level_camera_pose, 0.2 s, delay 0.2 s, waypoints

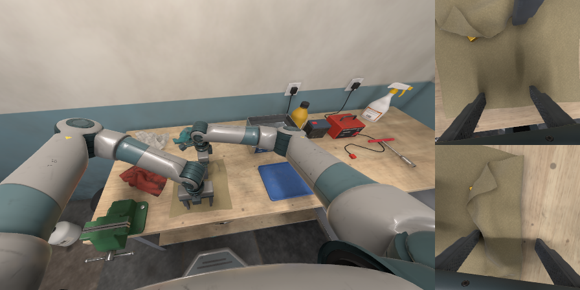R -70 663 432, 0 100 0, -16 0 99, 113. L -80 665 234, 0 100 -1, 99 0 14, 89. Base. Head -8 48. Camera 1579, 0 75 67, 100 0 0
R483666358500600500484500599113 L480666308500600499599500514089 B500500500 E500500

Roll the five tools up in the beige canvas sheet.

R483666356500600500485500599101 L480667308500600500599500514089
